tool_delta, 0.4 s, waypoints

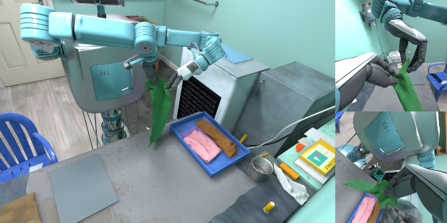R -13 401 660, 42 91 -4, -32 18 93, 0, tips 14 37 126, 21 51 126, 2 52 127. L 45 407 642, -53 84 3, 44 26 86, 0, tips 16 -37 125, 22 -50 126, 2 -49 126. Base. Camera 814, 6 64 77, 100 -9 0

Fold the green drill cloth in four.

R466504508501489513501t504529487i499483492m502488494 L491533474515490491500t502472488i496519491m503510494
